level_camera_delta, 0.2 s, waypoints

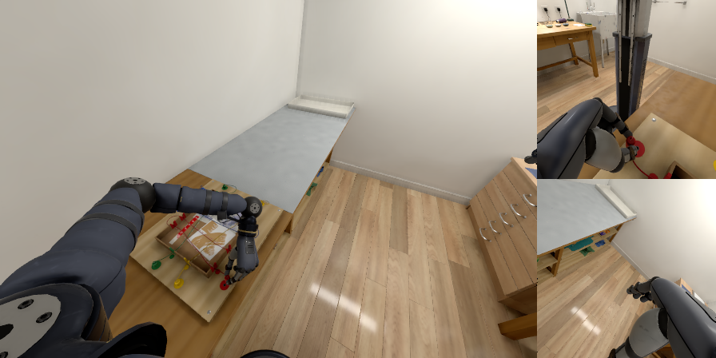R 430 164 195, 0 100 0, 34 0 94, 96, tips 15 -12 123, 21 106 124, 4 106 125, -13 107 122, -28 104 102. L -123 585 228, -54 79 -29, -47 0 88, 3, tips 13 -33 124, 16 -58 126, 7 -45 63, -11 -43 56, -22 -42 51. Base. Head 20 40. Camera 1443, 0 64 77, 100 0 0

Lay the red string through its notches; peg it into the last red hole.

L500500500500500500497t503486496i502514495r500500500l500500500 B500500500
